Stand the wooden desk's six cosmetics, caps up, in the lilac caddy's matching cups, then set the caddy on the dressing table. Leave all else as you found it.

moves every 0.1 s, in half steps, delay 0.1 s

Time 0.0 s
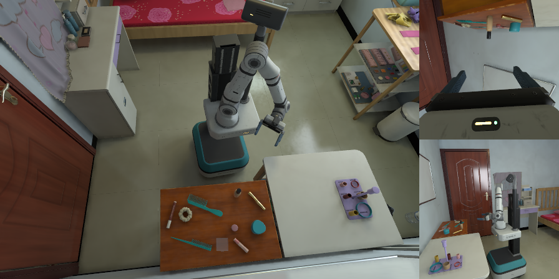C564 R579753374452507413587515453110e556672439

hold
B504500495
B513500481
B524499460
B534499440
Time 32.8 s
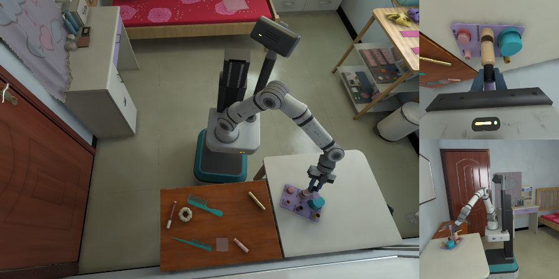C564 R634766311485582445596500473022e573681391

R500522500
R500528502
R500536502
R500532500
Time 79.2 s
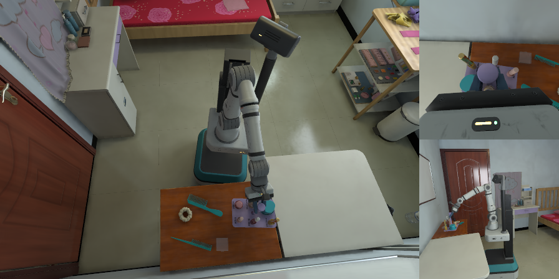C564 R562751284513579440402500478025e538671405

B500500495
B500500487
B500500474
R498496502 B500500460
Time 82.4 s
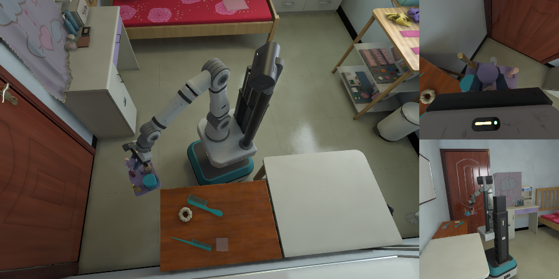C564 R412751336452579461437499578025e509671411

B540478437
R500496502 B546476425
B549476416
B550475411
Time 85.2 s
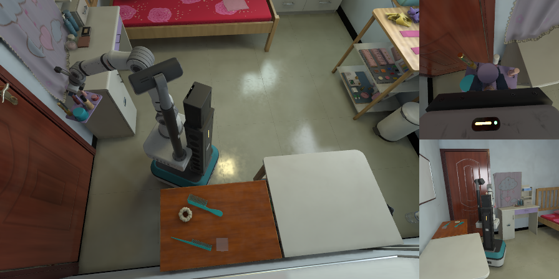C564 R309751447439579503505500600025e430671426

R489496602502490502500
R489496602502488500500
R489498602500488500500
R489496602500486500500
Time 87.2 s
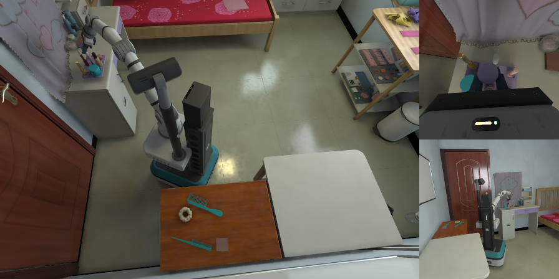C564 R296762539442579481468499595025e392706481

hold
hold
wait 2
R502494498
hold
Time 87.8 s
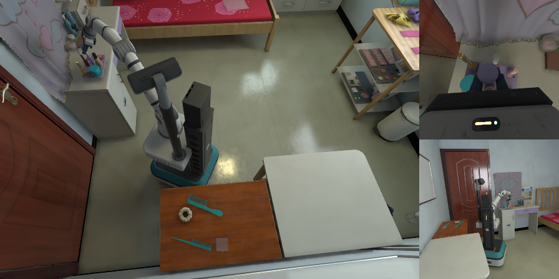C564 R296763538442579481468499595025e392706481

hold
hold
R500508500
R500520500
R500528500
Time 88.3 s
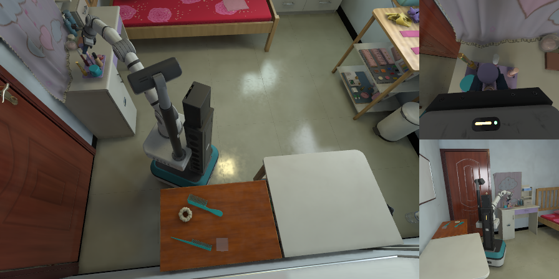C564 R296762538442579481468499595025e392706480

R502524498
R504516499
R502512500
R502506500
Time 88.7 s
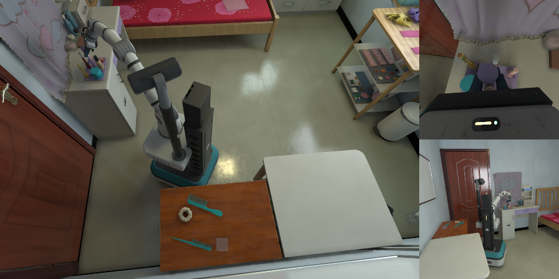C564 R296769538442579481468499595025e392706481

R502506500
R502502498
R502504500
hold
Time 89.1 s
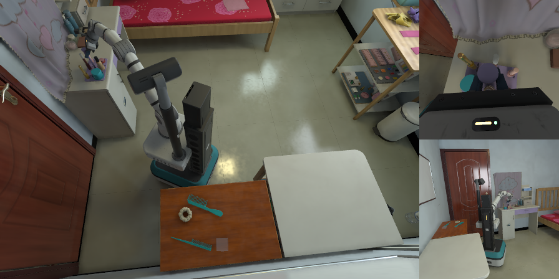C564 R297771538441579481468499595025e392707481

hold
R500504498500500500523
hold
hold
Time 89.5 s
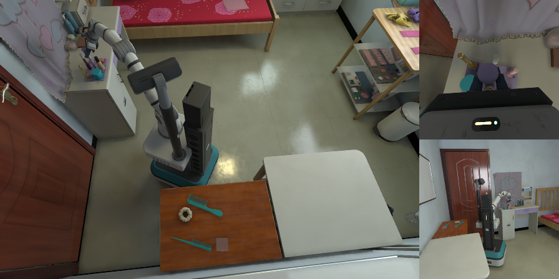C564 R297771539442579481468500595025e392707482

hold
hold
hold
R500498500
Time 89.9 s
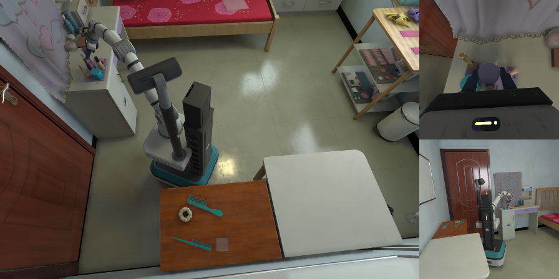C564 R297771538442579481468500595048e392707481

R502494500
R504486501
R510474502
R516456503
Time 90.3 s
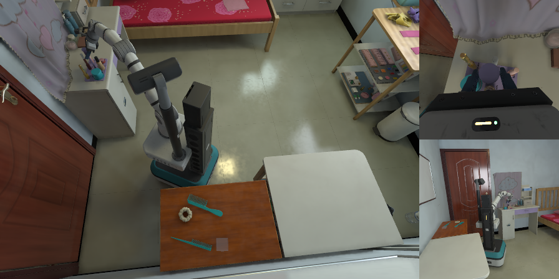C564 R297770538442579481468500595048e392707481

R524436505
R537424497
R552420484
R564426465
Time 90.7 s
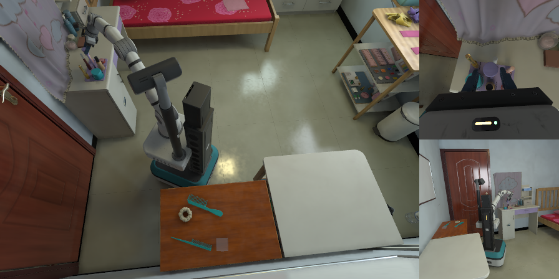C564 R302758539441579481468500595048e396702479

R572436453
R571452449
R560464453
R541478467
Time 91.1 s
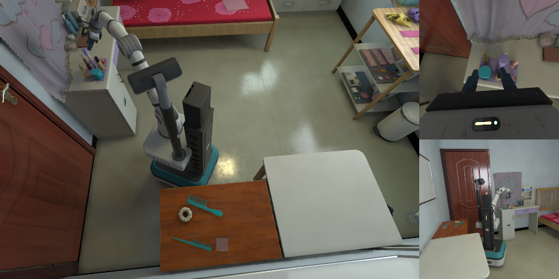C564 R316745531441579481469499595048e407689469

R519490485
hold
hold
R500500500
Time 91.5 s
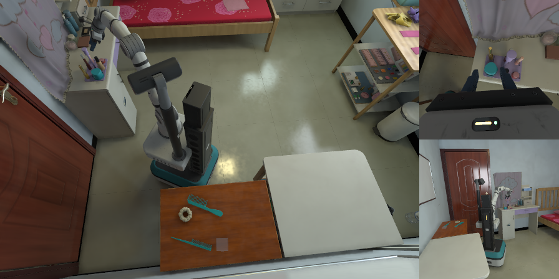C564 R321742526441579481468500595048e412685464

hold
hold
hold
hold
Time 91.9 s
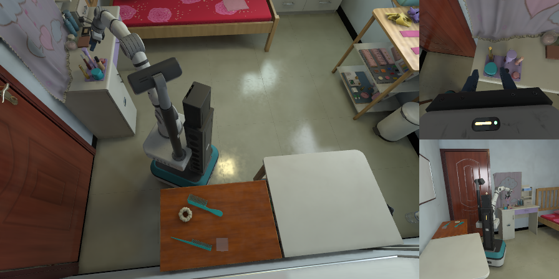C564 R321742526441579481468500595048e412685465

hold
hold
hold
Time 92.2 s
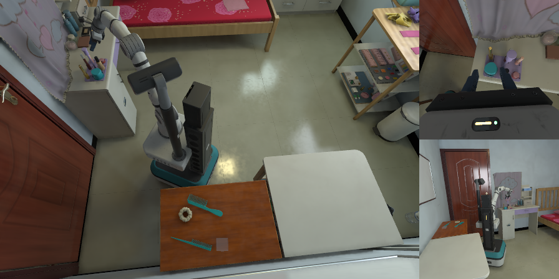C564 R321742526441579481468500595048e412685465

hold
hold
hold
hold
R500500500
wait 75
R502500502
hold
R500500500
hold
hold
hold
hold
hold
hold
hold
hold
hold
hold
hold
hold
hold
hold
hold
hold
hold
hold
hold
hold
hold
hold
hold
hold
hold
hold
hold
hold
hold
hold
hold
hold
hold
hold
hold
hold
hold
hold
hold
hold
hold
hold
hold
hold
hold
hold
hold
hold
hold
hold
hold
hold
hold
hold
hold
hold
hold
hold
hold
hold
hold
hold
hold
hold
done
